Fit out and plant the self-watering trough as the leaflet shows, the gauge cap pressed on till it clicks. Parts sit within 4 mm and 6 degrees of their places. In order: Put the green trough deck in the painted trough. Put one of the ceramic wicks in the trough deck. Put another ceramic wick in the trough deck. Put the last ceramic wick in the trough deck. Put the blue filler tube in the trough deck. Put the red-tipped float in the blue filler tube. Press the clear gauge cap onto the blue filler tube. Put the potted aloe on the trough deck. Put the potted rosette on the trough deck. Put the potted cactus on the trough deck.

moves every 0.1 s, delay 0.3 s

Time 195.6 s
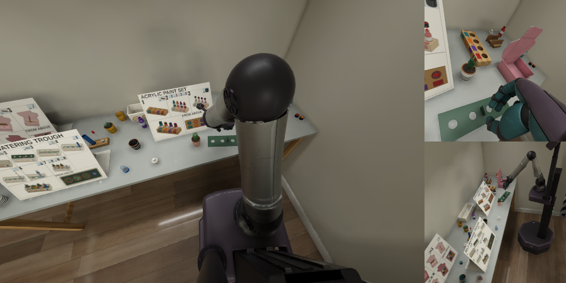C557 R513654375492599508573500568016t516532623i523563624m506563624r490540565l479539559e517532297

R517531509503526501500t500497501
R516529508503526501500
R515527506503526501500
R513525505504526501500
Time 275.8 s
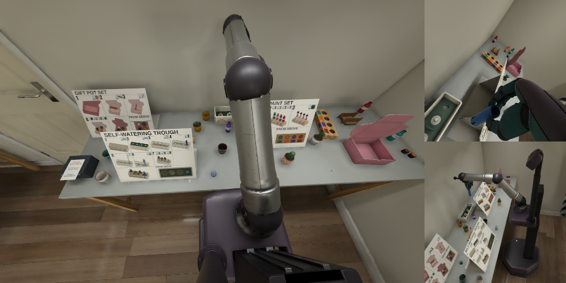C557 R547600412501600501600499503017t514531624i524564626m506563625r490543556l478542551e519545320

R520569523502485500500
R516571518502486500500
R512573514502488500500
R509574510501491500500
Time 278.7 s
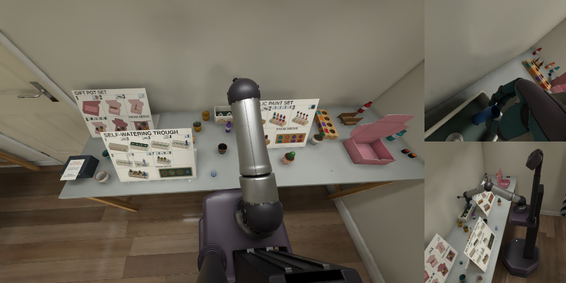C557 R563667433502600501592498540017t515531624i524564625m506562625r490543556l478542551e524571343

R501505499
hold
hold
hold
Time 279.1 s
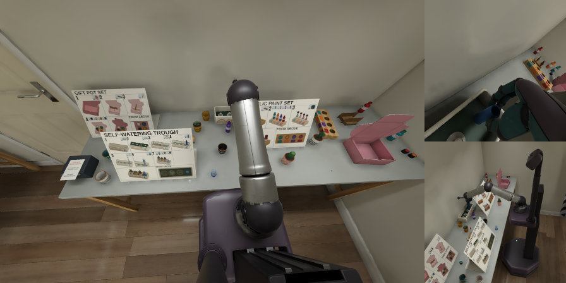C557 R563669433502600501591498540017t515531624i524564625m506562625r490543556l478542551e523573343

Rt500506499i500497500
Rt500503500i500499500m500499500
Rt500499500i500501500m500501500
R500500499t500498500i500502500m500503500
Rt500496500i500504500m500505500
Rt500494500i500506500m500507500r500499502l500499501
Ri500504500r500498506l500499503
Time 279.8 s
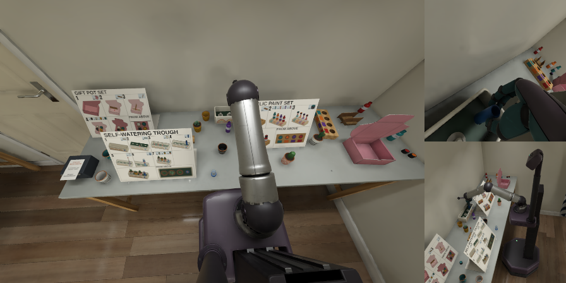C557 R563670433502600501591498540019t515530625i524564625m506563625r490543556l478542551e523573344

Rr500499505l500499503
Rr500499503l501498506
Rr500498504
Rl500500503
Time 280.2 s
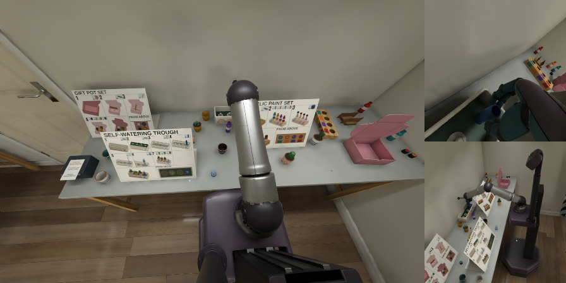C557 R563670433502600501591498540030t515525624i524569625m506569625r490542557l478541552e523573344

Rr500500502l500500502
Rr500500502
Rr500501502l501500501
hold
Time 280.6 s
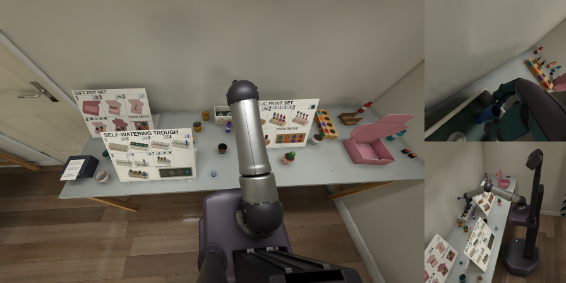C557 R563670433502600501591498540032t515523624i524570625m506571625r490539564l478539558e523573344

hold
R501488499
R501473499t500503500i499497500m500498500
R498453498i499498500m500499500
R494438496t500501500m500499500
R484432491t500502500i500499500m500499500
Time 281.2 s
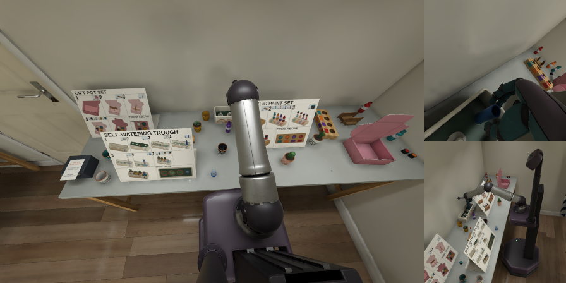C557 R563670433502600501591498540032t515523624i524570625m506571625r490540566l479539559e523573344

R473432485t500501500
R460440478t500503500i500498500m500499500
R450449473499500501500t500501500m500499500
R442461469t500503500m500499500e480470467
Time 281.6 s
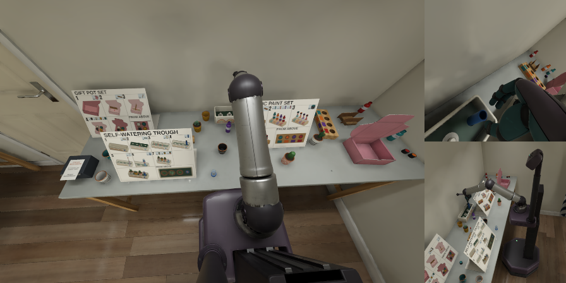C557 R562656432502600501591498540028t515526624i523568625m506569625r490540566l479539559e523564338

R437470467t500499500m500498500
R434479465t500499500
R432485464
R431491463
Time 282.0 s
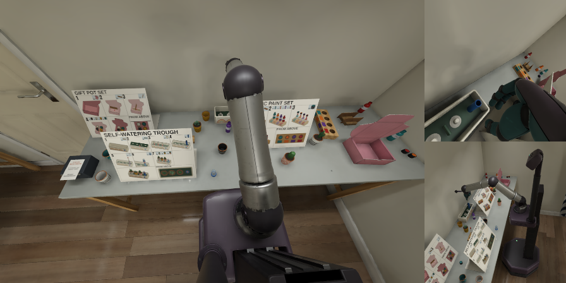C557 R547636425502600501591498540024t515528624i523566625m506568625r490540566l479539559e518553328

R431496463
R431501463
R432505463
R432509464
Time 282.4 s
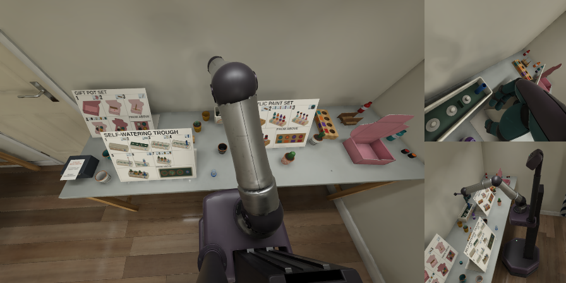C557 R526631414502600501592498540024t515527624i523566625m506566625r490540566l479539559e510546318

R432512464499500501500
R433516464
R434520464
R435525465500500501500e474512493
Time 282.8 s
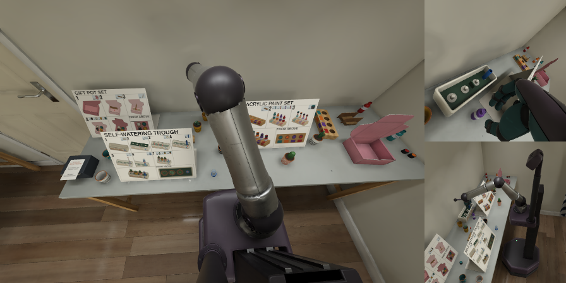C557 R504632403502600501591498540024t515527624i523566625m506566625r490540566l479539559e502545311

R437529466
R443533469
R452537473
R465536480
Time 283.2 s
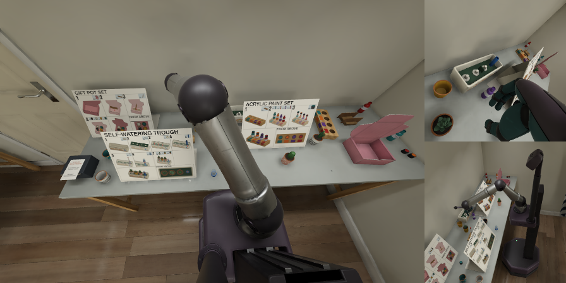C557 R483638393501600500592499540024t515527624i523566625m506566625r490540566l479539559e494547308

R478532487
R489522493
R496513496
hold
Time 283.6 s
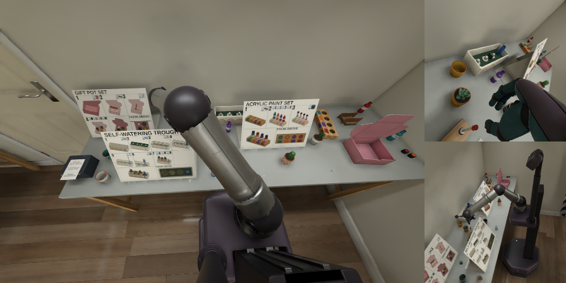C557 R468647385501600500592499540024t515527624i523566625m506566625r490540566l479539559e486553307

hold
hold
hold
R501510499
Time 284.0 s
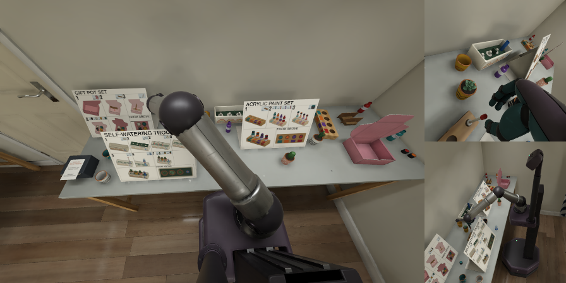C557 R464655383501600500592500540024t515527624i523566625m506566625r490540566l479539559e483556308

R501519499
R501525499
R501522499500500501500
R501515499
hold
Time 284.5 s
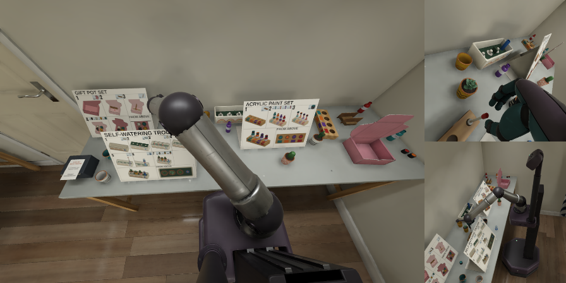C557 R464656383500600500592500540024t515527624i523566625m506566625r490540566l479539559e482557308

hold
Rt500505500i500495500m500495500
hold
Rt500505500i500495500m500495500
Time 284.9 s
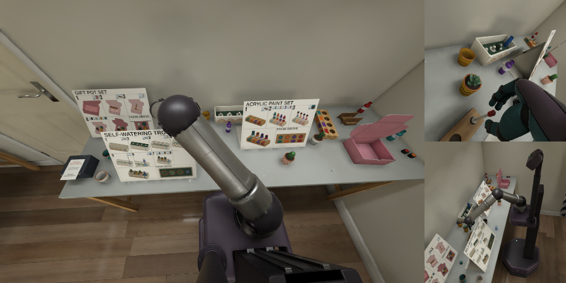C557 R464663383500600500592500540024t515527624i523566625m506566625r490540566l479539559e481559309

Rt500505500i500495500m500495500
Rt500504500i500495500m500495500
Rt500504500i500494500m500495500
Rt500505500i500494500m500495500
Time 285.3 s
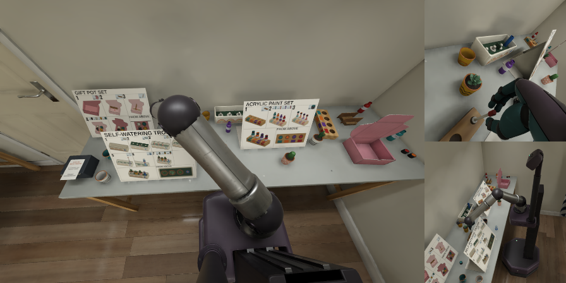C557 R464663383500600500592500540014t515532624i523561625m506561625r490540566l479539559e481560310

Rt500501500i500494500m500495500
Rt500504499i500498499m500498499r500500499
Rt501508497m500498498r500500497l500500497
R501498499
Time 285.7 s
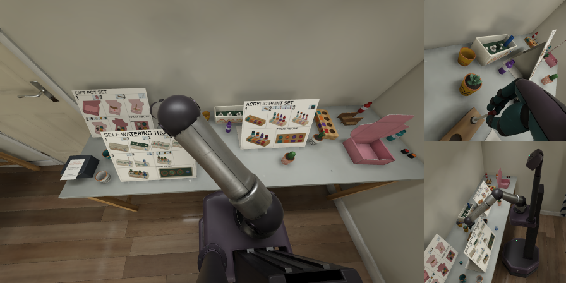C557 R464663383500600500592500540005t515536625i524556626m506556626r490540566l479539559e481560310

R501492499t501509497i499496498m499495498r500500497
R501485499t500507498i499494498r500500497l501501498
R501477499
R501473499r500500497l500501498
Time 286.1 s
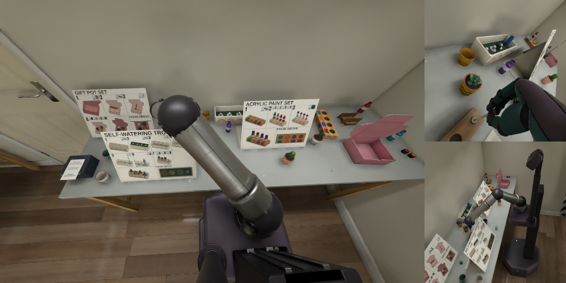C557 R464663383500600500592500540003t515537624i524555626m507556626r490540564l479539557e481560310

R501477499
Rt501508498i498496499r500501498l500500498
hold
hold
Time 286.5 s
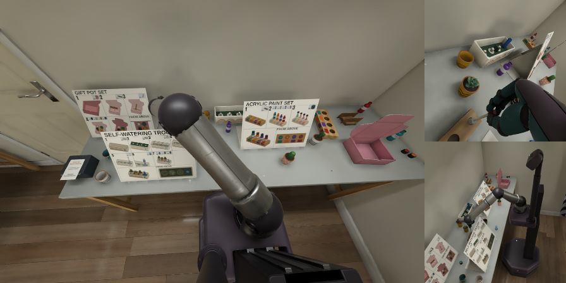C557 R464658383500600500591500540001t515537624i525553625m506554625r490540561l479540555e482557308

hold
R505485501
R510470504
R522455510500498500500
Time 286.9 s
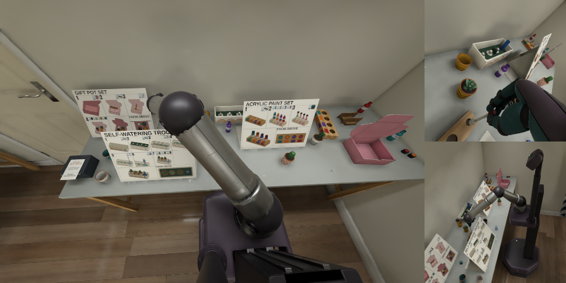C557 R464655382500600500592500540001t515538624i524554626m506554625r490541559l478540553e483555307

R534450516500497500500
R547452522
R555458527500497499500
R561465530500497499500
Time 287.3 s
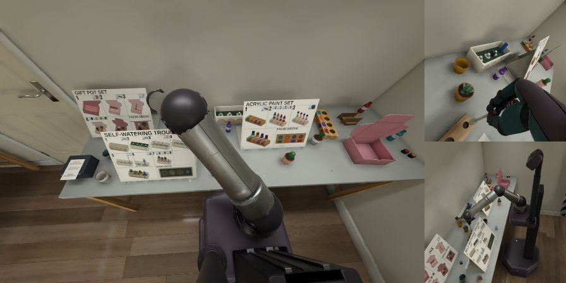C557 R466648384500600500591500541001t515538624i524554626m506554625r490541559l479540553e486552306

R564472531500497499500e531486507
R567477532501497500500
R567481533501497500500
R568485533501497500500
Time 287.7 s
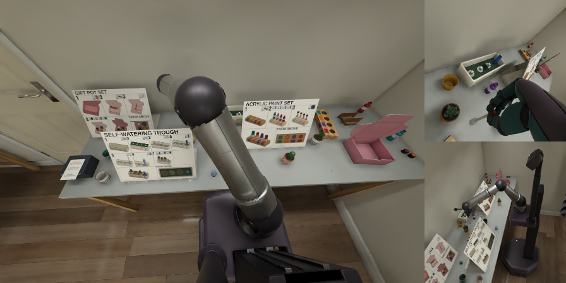C557 R481634392500600500590500544001t515538624i524554626m506554625r490541559l479540553e495545306

R569487533501497499500
R569490534501497499500
R570492534501497500500
R570495534501497500500
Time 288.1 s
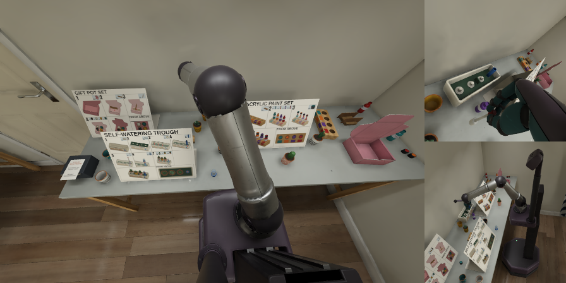C557 R501628402500600500588500547001t515538624i524554626m506554625r490541559l479540553e504542309

R570498533
R570500533501497500500
R569502533501497499500
R569506534501497499500
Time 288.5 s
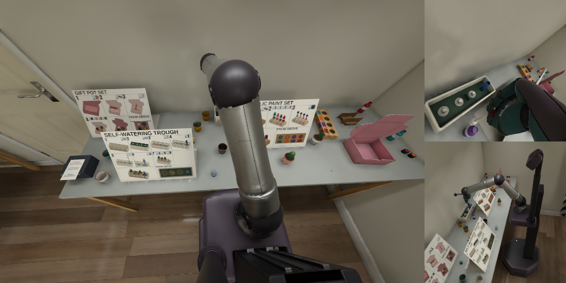C557 R522626413501600500587499550001t515538624i524554626m506554625r490541559l479540553e511543314

R568509533501497499500
R562515530501497500500
R552520525501496500500
R535523516
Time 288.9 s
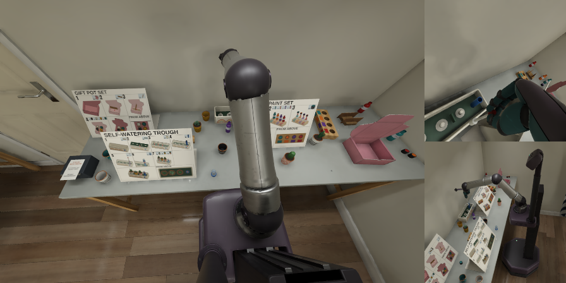C557 R543626424501600501585499552001t515538624i524554626m506554625r490541559l479540553e519547322

R520523508
R508516503
R503509500
R501503499
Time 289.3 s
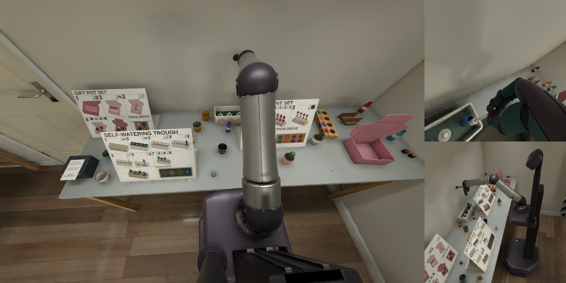C557 R560632432501600501583499555001t515538624i524554626m506554625r490541559l479540553e527553330

hold
hold
Rt500507498i499494498r500501499
hold
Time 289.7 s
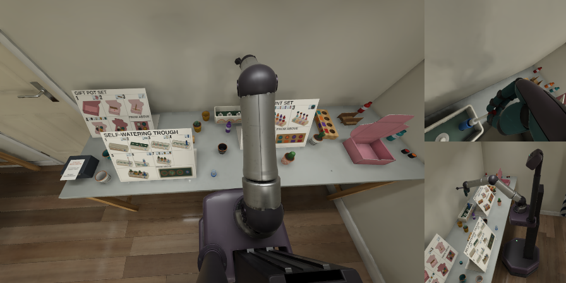C557 R562636433501600501583498556001t515538624i524554626m506554625r490541559l479540553e528555332

hold
R501500499501500501500
R501501498
R501505498502501501500
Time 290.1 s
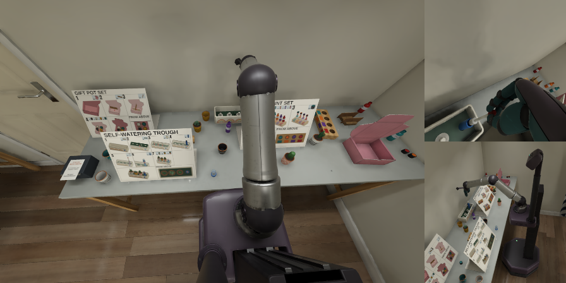C557 R562636433501600501583498556001t515537624i524553626m506554625r490542558l479540553e528555332

R501509498
R501508499
R501505499500500500500
hold
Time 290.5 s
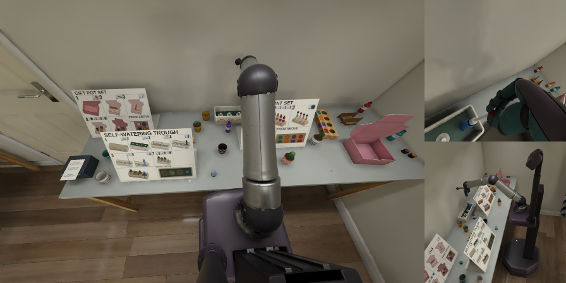C557 R562637433501600502583498556001t514537624i524553626m506554625r490542558l479540553e528555332

hold
R500500499
hold
hold
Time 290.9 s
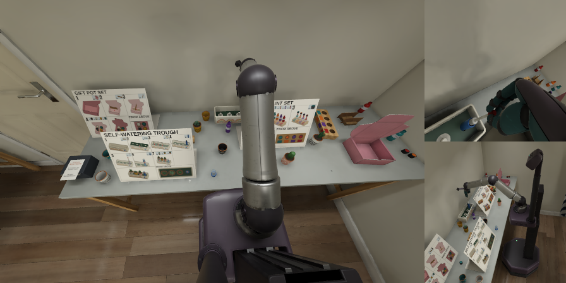C557 R563639433501600503583498555001t514537624i524553626m506554625r490542558l479540553e527555332

hold
hold
R500499499
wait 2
R500508499499500501500
R500517499
R501527499
R501531499e502513511
R501533499
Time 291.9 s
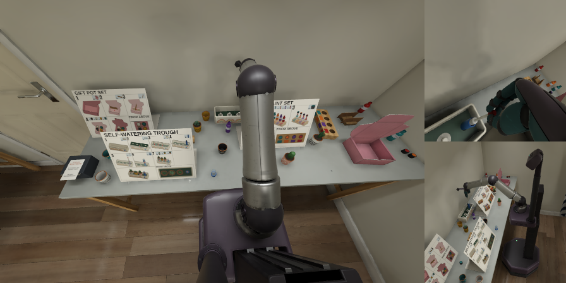C557 R562640433500600502583499555001t514537624i524553626m506554625r490542558l479540553e527555333

R500534499t502508498
R501534499
R500533499
R501528499
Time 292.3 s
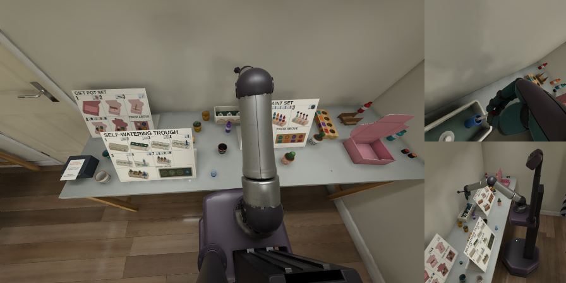C557 R562650433500600502583499555001t514537625i524553626m506554625r490542558l479540553e527559335

R500522499
R500514499
hold
R500502499
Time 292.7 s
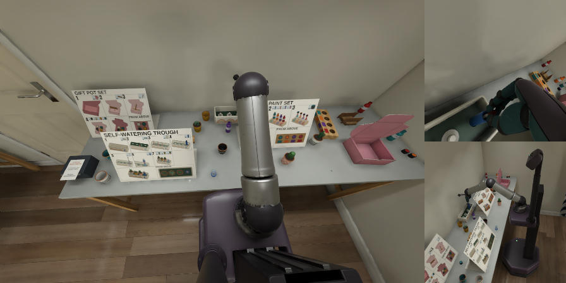C557 R562660433500600502583499555001t515537625i524553626m506554625r490542558l479540553e527564339

hold
hold
Rt501504499i499498499m500498499
Rt501500500i500499500m500499500
Rt500498500i500502500m500502500
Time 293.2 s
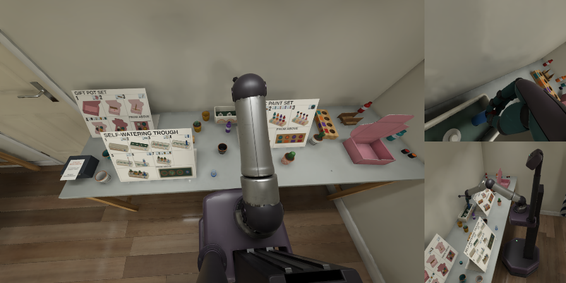C557 R562663433500600502583499555001t515537625i524553626m506554625r490542558l479540553e526565340

Rt500496500i500504500m500504500
Rt500491499i500511499m500510499r500500502l500500502
Rt500494500i500513500m500511500r500499505
Ri500511499m501509500r500500504
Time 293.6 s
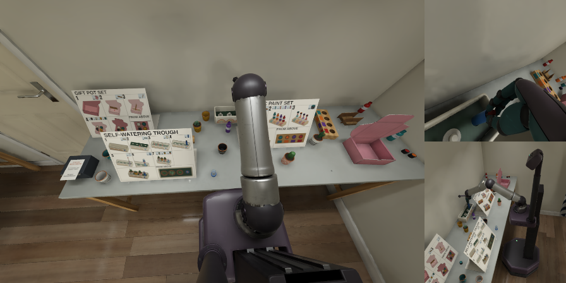C557 R562663433500600502583499555005t515535625i524554626m506556625r490542558l479540553e526565340

Ri499505499r500500503l500500502
Ri499499500m500499500r500500502
Ri500496501m500497500r500500502l500500502
Rm500497500r500500502l500500502
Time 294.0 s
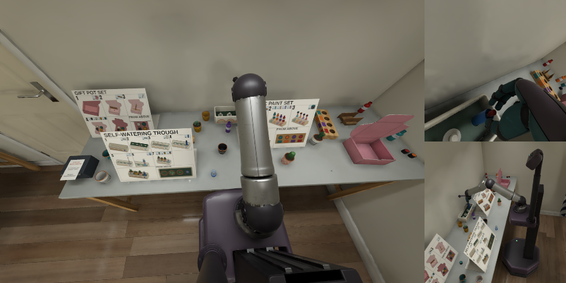C557 R562663433500600502583499555024t515529625i524568625m506567625r490541562l478540555e526565340

hold
Rr500499501
Rl500499501
Rr500499501
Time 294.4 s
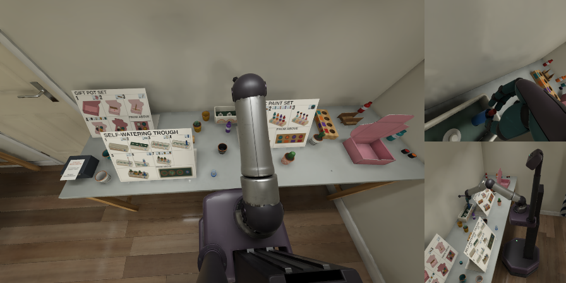C557 R562663433500600502583499555021t515529625i524565626m506565625r490541565l478540558e526565340

hold
Rl501500501
hold
hold
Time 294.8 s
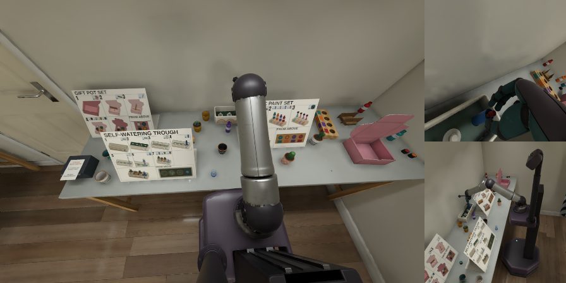C557 R562663433500600502583499555021t515529625i524564626m506565625r490540566l478539559e526565340

hold
hold
hold
hold
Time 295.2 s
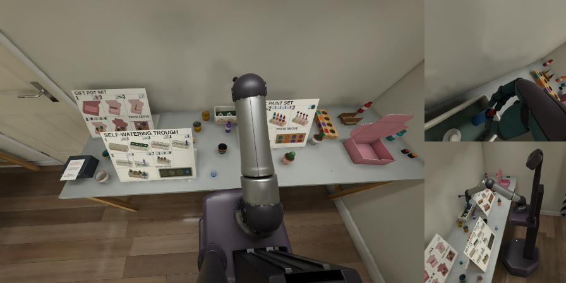C557 R562663433500600502583499555021t515529625i524564626m506565625r490540566l479539560e526565340

hold
R500484499
R498469499t500495499i500505499m500505500
R487458496t500492499i500509499m500509500
R473457491i500508500
R455463485
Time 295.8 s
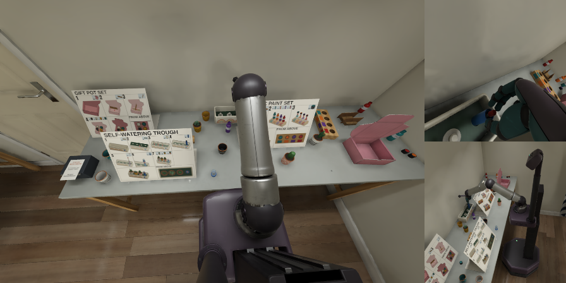C557 R562662433500600502583499555021t515529625i524564626m506565625r490540566l479539560e526565339

R443470479499500500500m500501500
R434477473
R431483469
R432487464
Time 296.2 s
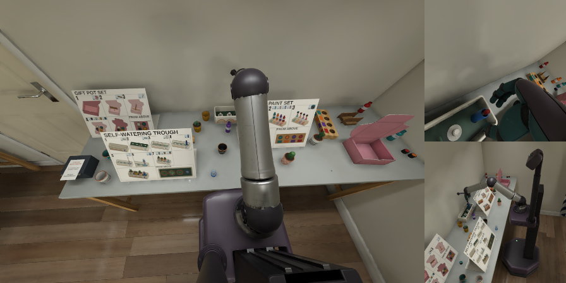C557 R555650432500600502583499555037t515521624i524573625m506573625r490540566l479539560e523558334

R433491460e472482470
R436494456
R439497451
R443499446
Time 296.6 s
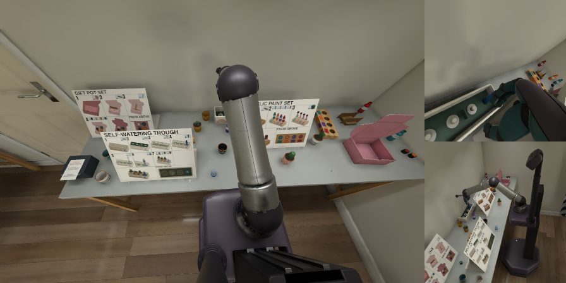C557 R535643423500600501583499555038t515521624i524573625m506573625r490540566l479539560e513551325

R448501442499500500500
R454503437
R460506433
R467509429
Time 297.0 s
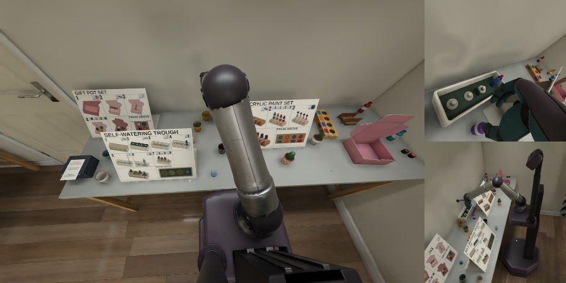C557 R517642411500600502583499555038t515521624i524573625m506573625r490540566l479539560e505546315

R474511427
R481513425
R487515424
R494517423
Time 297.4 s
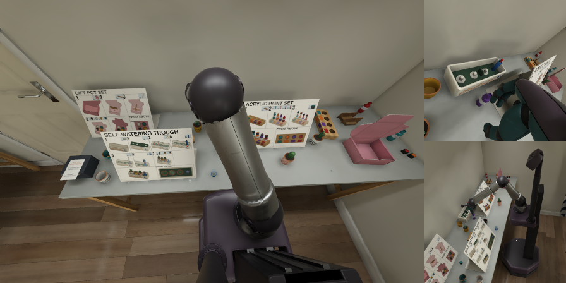C557 R501644389500600501583499555038t515521624i524573625m506573625r490540566l479539560e501540302

R499519423499500500500e510487470
R504522424
R508526425
R511530428
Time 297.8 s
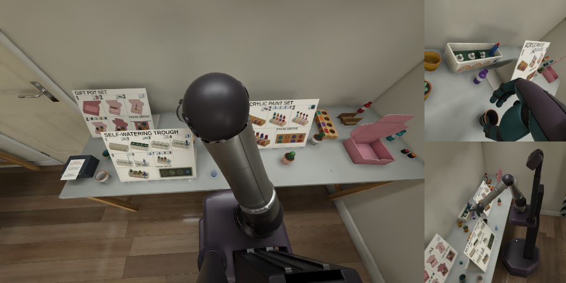C557 R496648366500600501583499555038t515521624i524573625m506573625r490540566l479539560e501535290

R513535431499499500500
R514539441
R514541452
R510537467499500500500
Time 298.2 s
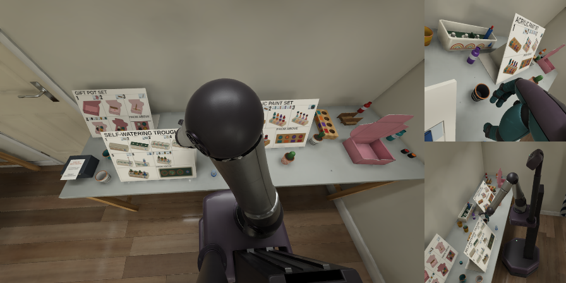C556 R497656343500600501583500555038t515521624i524573625m506573625r490540566l479539560e503532282

R507531480
R504521490
hold
hold
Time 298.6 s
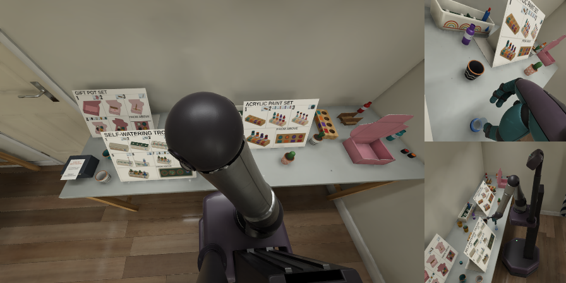C556 R501668327500600501583500556038t515521624i524573625m506573625r490540566l479539560e496535280

hold
hold
R501508499
R501517499
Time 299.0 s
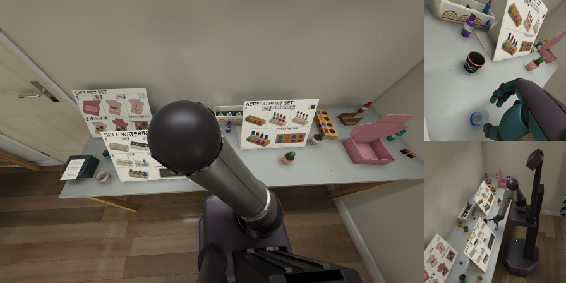C556 R502674324500600500583500556038t515521624i524573625m506573625r490540566l479539560e490539281

R501523500
R500523500
R501520500
R501516500
